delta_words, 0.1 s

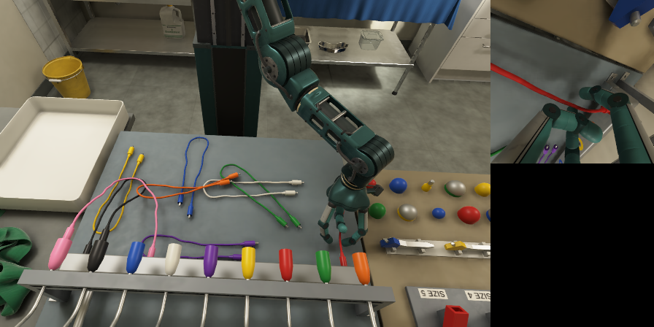R 243 642 275, -10 84 -54, -15 -54 -83, 32, tips 0 30 106, 18 11 152, -19 11 152. Base. Camera 1526, 2 79 61, 100 -3 0

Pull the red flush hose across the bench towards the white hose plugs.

R near 1 close 21t500500500i485491497m515491497 B500500500
